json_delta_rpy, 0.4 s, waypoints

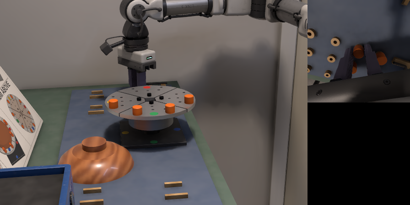R 710 -235 34, 0 0 -100, 67 -75 0, 23. Camera 589 959 446, 6 -94 -35, -100 -6 -3

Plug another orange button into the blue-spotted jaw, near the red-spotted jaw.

{"arm": {"position": {"x": 0.0, "y": 0.0, "z": 6.0}, "rotation": {"roll": -0.2, "pitch": 0.1, "yaw": -0.2}, "grip": 0.09}}
